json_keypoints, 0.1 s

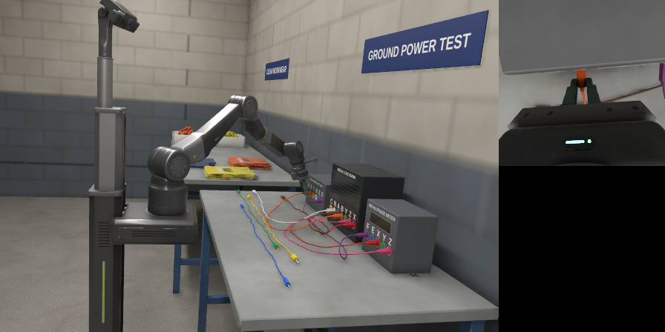R 717 370 911, 34 1 -94, 2 -100 0, 17. Base. Camera 84 -1546 1370, 17 97 -17, 98 -17 7
{"arm": {"points": [675.9, 368.3, 1024.2, 716.4, 388.0, 911.5, 717.3, 351.5, 911.4]}, "base": [0.0, 0.0, 0.000]}

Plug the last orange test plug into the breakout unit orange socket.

{"arm": {"points": [674.2, 368.2, 1025.1, 715.3, 395.2, 912.6, 716.5, 343.6, 912.5]}, "base": [-0.1, 0.0, 0.000]}
